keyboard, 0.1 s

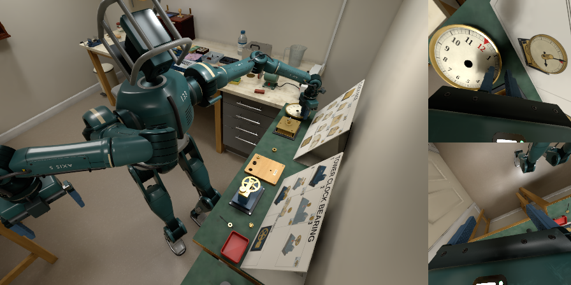R -420 519 265, 0 100 0, 72 0 69, 110. L 475 779 981, 0 100 1, 20 1 -98, 23. Base. Camera 1671, -2 71 71, 100 3 0

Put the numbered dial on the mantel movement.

L> f1
